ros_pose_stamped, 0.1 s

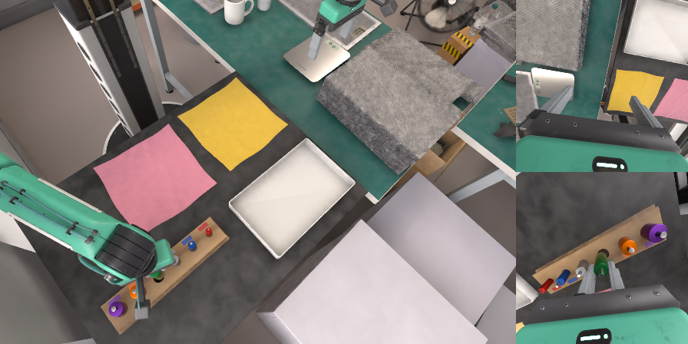R 592 -310 79, 1 0 -100, -31 -95 0, 24. L 485 327 290, 0 0 -100, 0 -100 0, 110. Base. Camera 775 -247 819, -25 34 -90, 68 73 9
right_pose: {position: {x: 0.5920, y: -0.3099, z: 0.0792}, orientation: {x: 0.988, y: -0.156, z: 0.004, w: 0.000}}
right_gripper: {position: 0.0239}
left_pose: {position: {x: 0.4846, y: 0.3271, z: 0.2897}, orientation: {x: 1.000, y: 0.000, z: -0.001, w: 0.001}}
left_gripper: {position: 0.1100}
base: {forward: 0.0000, left: 0.0000, turn_left: 0.000}

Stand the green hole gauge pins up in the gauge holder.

right_pose: {position: {x: 0.5923, y: -0.3125, z: 0.0783}, orientation: {x: 0.988, y: -0.156, z: 0.004, w: 0.000}}
right_gripper: {position: 0.0000}
left_pose: {position: {x: 0.4845, y: 0.3271, z: 0.2898}, orientation: {x: 1.000, y: 0.000, z: -0.001, w: 0.001}}
base: {forward: 0.0001, left: 0.0000, turn_left: 0.000}
